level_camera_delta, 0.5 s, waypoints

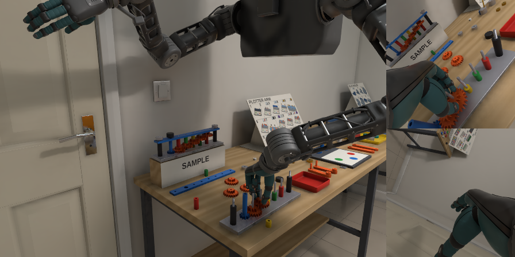R -322 -84 663, -87 44 21, -16 15 -97, 96, tips 15 -12 123, 21 106 124, 4 106 125, -13 107 122. L 198 401 754, 0 100 0, 36 0 -93, 21, tips 15 -28 124, 24 -65 126, 6 -62 125, -11 -43 57. Base. Camera 451, 0 23 97, 100 2 0

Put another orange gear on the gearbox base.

R500500500 L500505500500500500486t500499500i500501500m500500501r500500500 B500500500
